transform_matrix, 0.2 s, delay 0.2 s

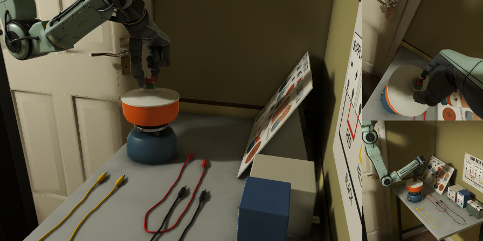R 488 78 238, 0 0 -100, 11 99 0, 28, tips 19 24 149, 20 89 151, 8 52 90, -14 48 79. Base. Camera 900 -730 485, -34 86 -38, 93 36 -1
matrix: -0.994 0.113 -0.001 0.488 0.113 0.994 -0.001 0.078 0.001 -0.001 -1.000 0.238; gripper: 0.028; thumb: 0.019 0.024 0.149; index: 0.020 0.089 0.151; middle: 0.008 0.052 0.090; ring: -0.014 0.048 0.079
base: 0.000 0.000 0.000

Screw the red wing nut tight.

matrix: -0.994 0.111 0.001 0.488 0.111 0.994 -0.001 0.088 -0.001 -0.001 -1.000 0.238; thumb: 0.019 0.023 0.149; index: 0.019 0.090 0.150
